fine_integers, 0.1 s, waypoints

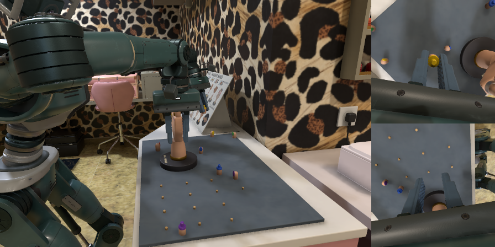R 420 -231 174, 0 0 -100, -100 0 0, 29. L 560 78 170, 24 -29 -93, -78 -63 -1, 16. Base. Camera 355 -815 386, 14 95 -29, 99 -16 -3
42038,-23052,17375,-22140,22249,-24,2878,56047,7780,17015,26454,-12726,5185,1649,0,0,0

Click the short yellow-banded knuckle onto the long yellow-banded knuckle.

41336,-30159,12496,-22253,22194,-59,2878,50418,3845,22785,23736,-16497,4590,0,-74,12,3
